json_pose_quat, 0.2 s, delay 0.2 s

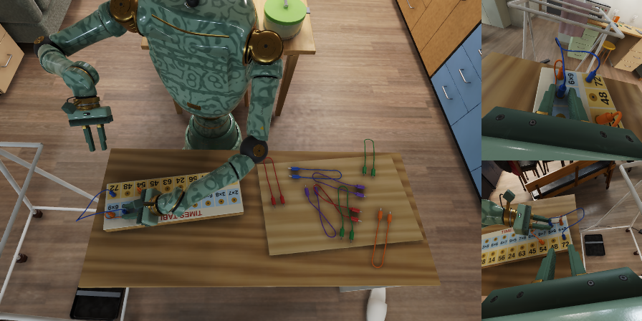R 490 -163 1077, 62 33 -71, 47 -88 0, 25. L 620 -34 936, 31 -82 -49, -94 -35 -1, 25. Base. Camera 763 375 1849, -45 -12 -89, -33 94 4
{"right": {"position": [0.490, -0.163, 1.077], "rotation": [0.090, -0.897, -0.223, -0.370], "gripper": 0.025}, "left": {"position": [0.620, -0.034, 0.936], "rotation": [0.287, 0.707, -0.494, 0.417], "gripper": 0.025}, "base": [0.000, 0.000, 0.000]}

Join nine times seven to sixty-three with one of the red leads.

{"right": {"position": [0.490, -0.162, 1.076]}, "left": {"position": [0.613, -0.014, 0.957], "rotation": [0.294, 0.703, -0.490, 0.424]}}
